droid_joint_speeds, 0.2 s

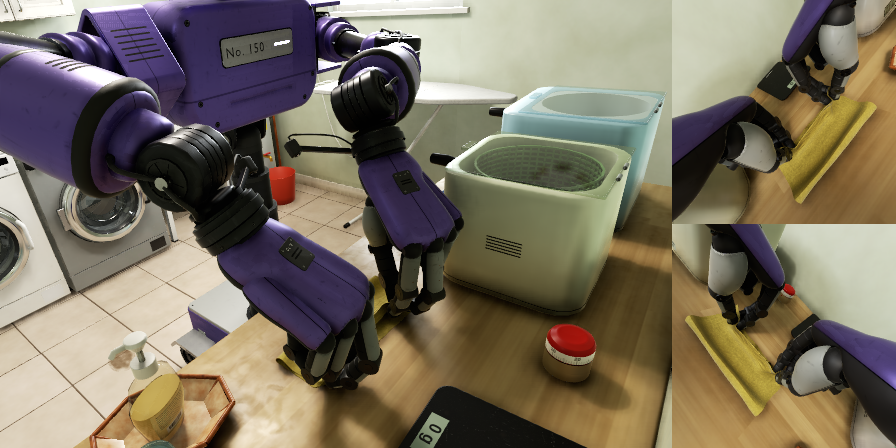R joints -50 121 38 95 105 -36 6, 809 -551 36, -9 0 -100, 94 34 -9, 0, tips 28 84 214, 42 102 219, 11 102 217, -18 76 98, -39 73 89. L joints 91 -22 -87 48 60 -69 54, 809 -359 34, -9 0 -100, -94 34 8, 0, tips 26 -82 214, 41 -100 219, 10 -102 218, -18 -75 98, -39 -74 89. Torso joints 414. Camera 1149 -890 515, -58 67 -47, 78 62 -7

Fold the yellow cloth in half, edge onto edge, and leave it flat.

[-0.01, 0.00, 0.00, -0.01, 0.01, 0.00, -0.01, 1.00, 0.000, 0.000, 0.000, 0.000, 0.000, 0.000, 0.000, 0.000, 0.000, 0.000, 0.000, 0.000, 0.000, 0.000, 0.000, 0.00, -0.01, 0.00, -0.02, 0.00, 0.00, -0.01, 1.00, 0.000, 0.000, 0.000, 0.000, 0.000, 0.000, 0.000, 0.000, 0.000, 0.000, 0.000, 0.000, 0.000, 0.000, 0.000, 0.000]
